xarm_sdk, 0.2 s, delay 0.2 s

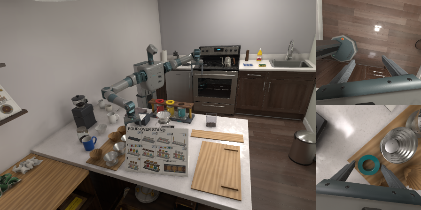R 505 -659 36, 0 0 -100, -42 -91 0, 101. L 401 400 248, 0 0 -100, 75 66 0, 104. Base. Camera 1628 -1341 923, -67 59 -45, 69 72 -10
right.set_servo_cartesian([505.3, -658.6, 35.7, -179.9, 0.0, -25.1])
right.set_gripper_position(670)
left.set_servo_cartesian([400.7, 400.3, 247.7, -179.9, 0.1, 131.6])
left.set_gripper_position(693)
base.move(0.0, 0.0, 0.0)

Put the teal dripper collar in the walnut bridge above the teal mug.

right.set_servo_cartesian([505.0, -658.6, 33.6, -179.9, 0.0, -25.1])
right.set_gripper_position(405)
left.set_servo_cartesian([400.6, 400.4, 247.7, -179.9, 0.2, 131.6])
base.move(0.0, 0.2, 0.0)
